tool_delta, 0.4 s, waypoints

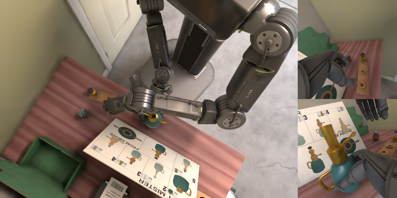R 16 1063 87, 24 54 -81, -96 -1 -29, 68, tips 15 -4 105, 18 77 106, 4 78 106, -10 77 102, -24 76 92. L -130 958 153, -10 96 27, 95 1 32, 45, tips 13 -11 105, 17 -69 105, 3 -68 105, -11 -69 102, -23 -70 92. Base. Camera 1106, 0 99 16, 100 0 0

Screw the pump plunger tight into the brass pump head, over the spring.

R496502501500500501485t498545496i498474498m500487499r500493500l500500500 L572400579495468532499t500500500i500501500m500500500r500500500l500500500 B500500500
